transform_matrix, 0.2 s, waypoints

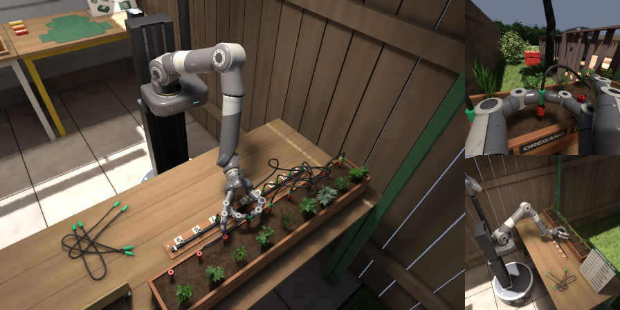R 805 -19 981, 97 -25 -7, -25 -97 0, 4, tips 0 -16 158, 30 95 176, 0 12 160, -30 95 176. Base. Camera 1258 -405 1873, -59 39 -70, 52 85 4
matrix: 0.072 -0.249 0.966 0.805 -0.014 -0.968 -0.249 -0.019 0.997 0.005 -0.073 0.981; gripper: 0.004; thumb: 0.000 -0.016 0.158; index: 0.030 0.095 0.176; middle: 0.000 0.012 0.160; ring: -0.030 0.095 0.176
base: 0.000 0.000 0.000

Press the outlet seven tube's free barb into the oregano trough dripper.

matrix: 0.064 -0.241 0.968 0.805 -0.010 -0.971 -0.241 -0.018 0.998 0.005 -0.064 0.975; gripper: 0.000; thumb: 0.000 0.000 0.147; middle: 0.000 -0.014 0.142; ring: -0.030 0.094 0.176
